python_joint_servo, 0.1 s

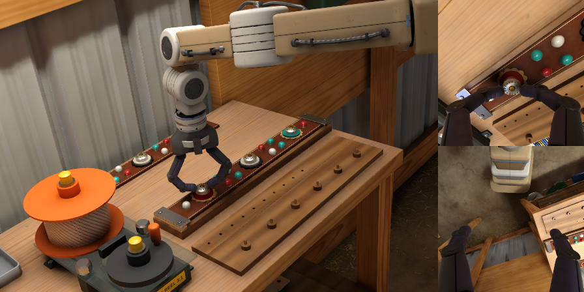R joints 135 -11 -98 91 -70 44 107, 284 16 303, 0 0 -100, 0 100 0, 126, tips 0 -74 146, 0 74 147. L joints 86 62 -105 51 -73 10 163, 364 607 45, 0 0 -100, -14 -99 0, 22, tips 0 21 130, 0 -17 130. Torso joints 579. Base. Camera -618 887 717, 83 -28 -49, -37 -92 -11
right.servo_j([2.364, -0.187, -1.713, 1.594, -1.224, 0.760, 1.862])
right.gripper.move(0.126)
right.move_thumb(0.000, -0.074, 0.146)
right.move_index(0.000, 0.074, 0.147)
left.servo_j([1.494, 1.079, -1.832, 0.888, -1.282, 0.175, 2.840])
left.gripper.move(0.022)
left.move_thumb(0.000, 0.021, 0.130)
left.move_index(0.000, -0.017, 0.130)
torso.move(0.579)
base.move(0.000, 0.000, 0.000)

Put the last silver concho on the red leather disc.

left.servo_j([1.485, 1.075, -1.832, 0.881, -1.273, 0.179, 2.838])
left.gripper.move(0.007)
left.move_thumb(0.000, 0.019, 0.129)
left.move_index(0.000, -0.013, 0.129)
